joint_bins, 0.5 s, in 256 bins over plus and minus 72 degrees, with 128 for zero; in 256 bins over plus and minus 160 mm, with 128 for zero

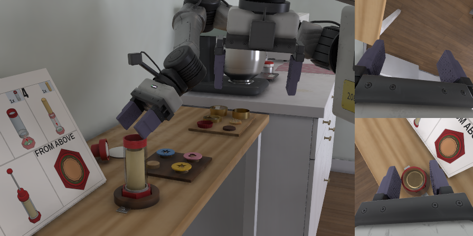R joints 110 31 -117 110 -136 45 77, 605 -63 1049, 72 32 -61, 46 -89 8, 52. L joints 113 49 -87 109 112 -98 131, 461 216 1187, 4 -9 -100, -93 37 -7, 94. Torso joints 307. Base. Camera 723 804 1312, -23 -93 -28, -97 24 -1

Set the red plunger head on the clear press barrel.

156 124 98 123 194 105 26 142 128 128 128 128 128 128 128 255 128 128 128 128
